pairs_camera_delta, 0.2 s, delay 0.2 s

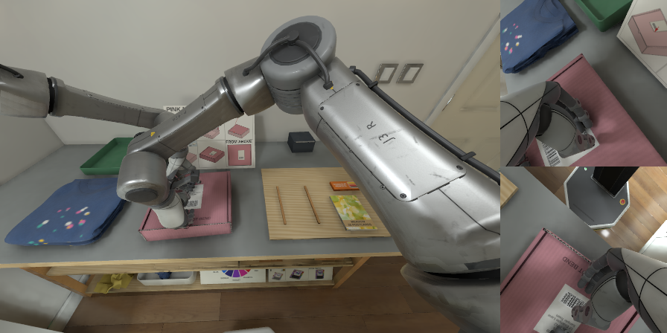R -196 119 529, -8 -5 100, 6 100 6, 29, tips 15 30 134, 25 76 134, 6 75 134, -11 71 131. L -212 60 638, 49 64 59, 86 -44 -25, 10, tips 16 -37 135, 25 -63 135, 6 -64 135, -11 -65 131. Base. Head -5 39. Camera 537, 0 -77 -63

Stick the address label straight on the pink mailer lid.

R: position x=+69 y=-9 z=-35 rotation rx=-1.3 ry=+0.4 rz=-3.6 grip=-5 thumb thumb_x=+0 thumb_y=+0 thumb_z=+0 index index_x=+0 index_y=-5 index_z=+0 middle middle_x=+0 middle_y=-5 middle_z=+1 ring ring_x=+0 ring_y=+0 ring_z=+1 | L: position x=+0 y=-7 z=-11 rotation rx=-0.1 ry=+0.0 rz=+0.0 grip=+8 thumb thumb_x=+0 thumb_y=+0 thumb_z=+0 index index_x=+2 index_y=-10 index_z=+2 middle middle_x=+1 middle_y=-5 middle_z=+2 ring ring_x=+0 ring_y=+0 ring_z=+0 | base forward=+0 left=+0 turn_left=+0.0
